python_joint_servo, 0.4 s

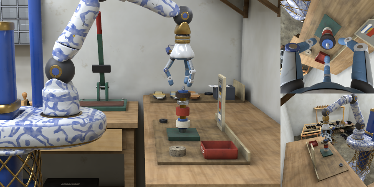R joints 9 22 14 93 -5 66 5, 525 22 230, 0 1 -100, 100 4 0, 67, tips 0 -41 147, 36 21 147, -36 21 147. Torso joints 540. Base. Camera 338 -1628 457, 2 99 -16, 100 -2 0
arm.servo_j([0.149, 0.378, 0.249, 1.625, -0.089, 1.149, 0.082])
arm.gripper.move(0.067)
arm.move_thumb(0.000, -0.041, 0.147)
arm.move_index(0.036, 0.021, 0.147)
arm.move_middle(-0.036, 0.021, 0.147)
torso.move(0.540)
base.move(0.000, 0.000, 0.000)

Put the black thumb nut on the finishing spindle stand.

arm.servo_j([0.008, 0.351, 0.288, 1.621, -0.095, 1.184, 0.261])
arm.gripper.move(0.068)
arm.move_thumb(0.000, -0.042, 0.147)
arm.move_middle(-0.038, 0.021, 0.147)
